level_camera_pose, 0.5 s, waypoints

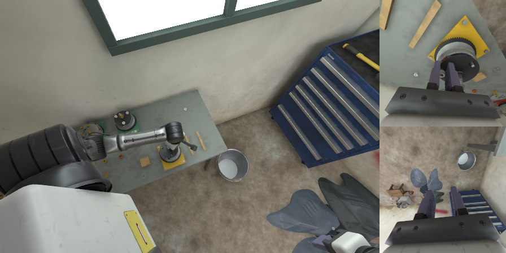R 328 470 -108, 0 100 1, -44 -1 90, 35. L -75 804 273, -6 100 5, -60 0 -80, 14. Base. Head 54 65. Camera 899, 0 91 42, 100 0 0
R582618223500600501456499590035 L481701318494600505440500420014 B500500500 E500500

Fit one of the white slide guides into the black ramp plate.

L481702318494600505440500420013
